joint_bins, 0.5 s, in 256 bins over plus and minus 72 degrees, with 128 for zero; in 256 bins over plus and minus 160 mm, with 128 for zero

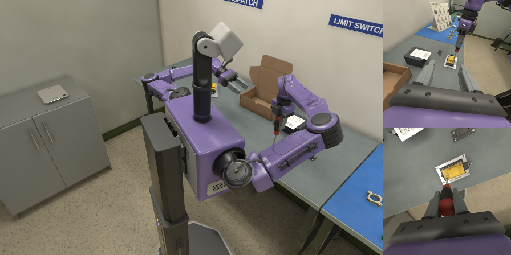R joints 116 10 75 88 86 99 38, 458 42 194, 0 0 -100, 8 -100 0, 29. L joints 113 111 75 124 127 69 -83, 412 300 259, 39 -85 -34, -91 -42 0, 58. Torso joints 746. Base. Camera -270 -679 942, 30 72 -62, 92 -39 -2

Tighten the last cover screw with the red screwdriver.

126 129 130 129 125 130 233 54 128 128 128 128 128 128 128 157 128 128 128 128
